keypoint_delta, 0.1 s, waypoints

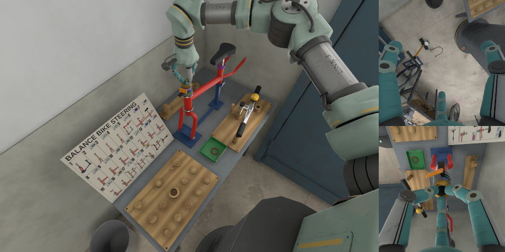R -28 508 565, 0 100 0, -31 0 95, 14, tips 0 -15 146, 13 7 147, -13 7 146. L -305 303 -157, 0 100 0, 57 0 82, 142, tips 0 82 147, 71 -41 147, -71 -41 147. Base. Camera 897, -3 82 57, 100 3 0

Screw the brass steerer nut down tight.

R500507500503501495497501503t500500500i500500500m500500500 L500500500 B499500500
